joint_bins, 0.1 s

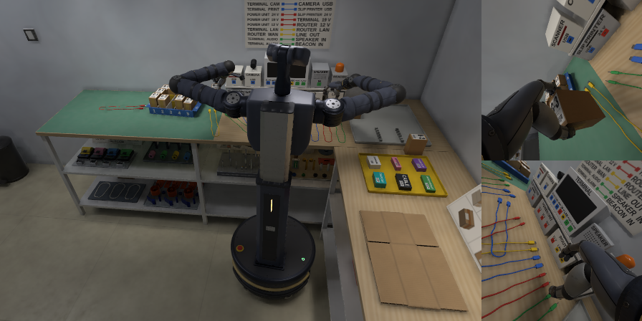R joints 104 63 -113 98 113 -29 -29, 598 -245 169, 22 13 -97, 63 74 24, 64, tips 15 7 124, 24 86 126, 7 87 126, -10 40 66, -21 39 60. L joints 118 76 -111 123 52 -93 47, 471 442 235, -12 49 -87, -97 -24 0, 73, tips 15 -4 124, 24 -92 125, 6 -92 125, -10 -43 56, -22 -42 51. Torso joints 680. Base. Camera -1237 -118 1091, 76 19 -62, 22 -98 -3

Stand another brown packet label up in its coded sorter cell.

124 126 135 116 136 115 105 171 128 128 128 128 128 128 128 128 128 128 128 128 128 128 128 127 137 130 118 127 141 110 155 128 128 128 128 128 128 128 128 128 128 128 128 128 128 128 128 128 128 128
